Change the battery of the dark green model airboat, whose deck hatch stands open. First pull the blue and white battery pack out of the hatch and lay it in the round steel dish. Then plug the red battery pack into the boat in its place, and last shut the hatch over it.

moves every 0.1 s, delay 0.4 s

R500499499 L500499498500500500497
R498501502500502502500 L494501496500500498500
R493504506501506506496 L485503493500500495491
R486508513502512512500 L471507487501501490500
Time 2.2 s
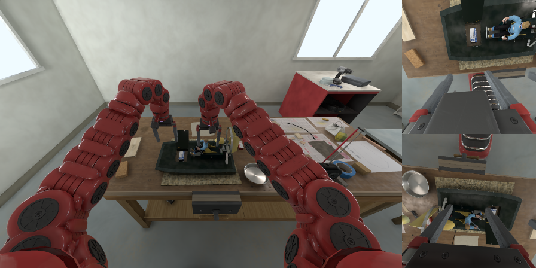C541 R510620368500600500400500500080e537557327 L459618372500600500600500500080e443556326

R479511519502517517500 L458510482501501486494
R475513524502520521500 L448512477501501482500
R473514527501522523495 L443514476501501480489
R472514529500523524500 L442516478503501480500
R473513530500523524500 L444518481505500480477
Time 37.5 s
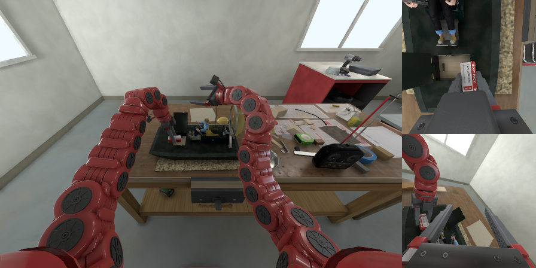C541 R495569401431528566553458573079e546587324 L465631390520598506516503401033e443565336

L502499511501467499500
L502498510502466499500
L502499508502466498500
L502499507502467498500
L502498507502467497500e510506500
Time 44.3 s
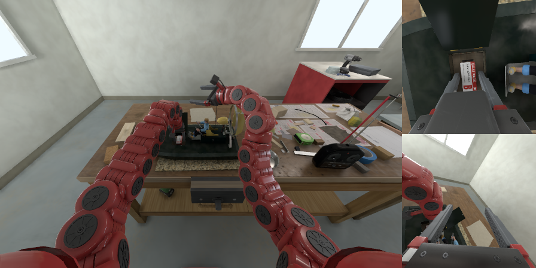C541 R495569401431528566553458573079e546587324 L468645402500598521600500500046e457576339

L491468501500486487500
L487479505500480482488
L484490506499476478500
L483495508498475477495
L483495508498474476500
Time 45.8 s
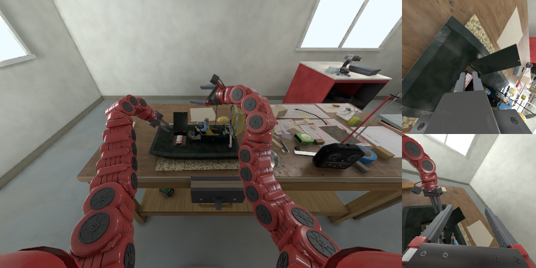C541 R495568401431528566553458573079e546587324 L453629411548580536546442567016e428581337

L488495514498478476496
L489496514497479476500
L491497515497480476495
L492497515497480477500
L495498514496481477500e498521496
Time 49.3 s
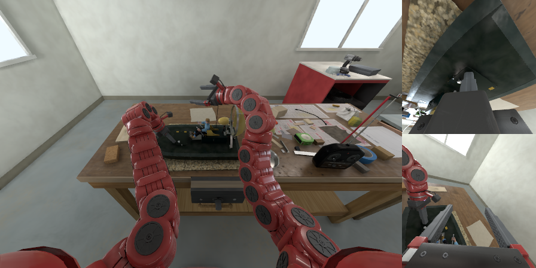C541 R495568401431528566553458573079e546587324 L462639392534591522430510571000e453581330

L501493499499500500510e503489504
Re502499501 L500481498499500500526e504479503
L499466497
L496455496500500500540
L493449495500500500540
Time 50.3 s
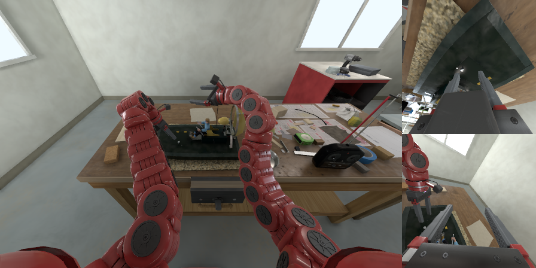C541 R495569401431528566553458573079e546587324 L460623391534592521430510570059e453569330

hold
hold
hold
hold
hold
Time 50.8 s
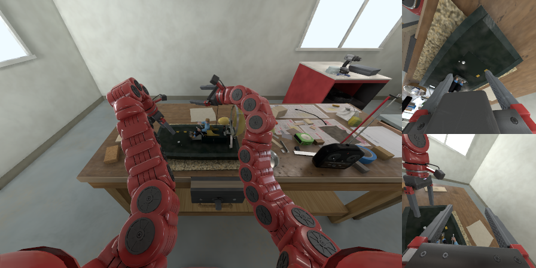C541 R495569401431528566553458573079e546587324 L459614390534592521430510570080e452563330

hold
hold
hold
hold
hold
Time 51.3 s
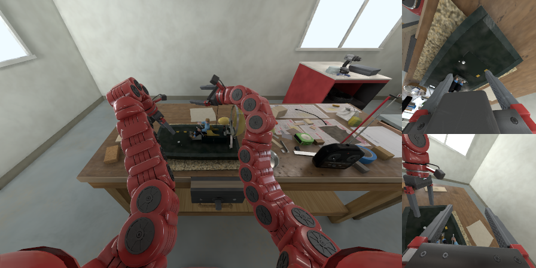C541 R495569401431528566553458573079e546587324 L459614390534592521430510571080e452563330

hold
hold
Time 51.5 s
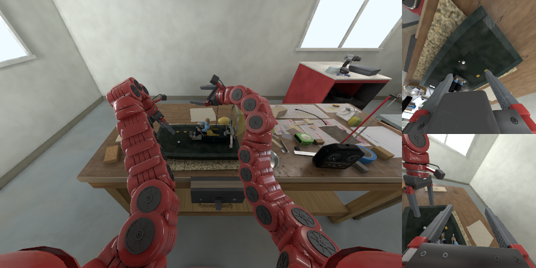C541 R495569401431528566553458573079e546587324 L459614390534592521430510571080e452563330

hold
hold
hold
hold
hold
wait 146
done
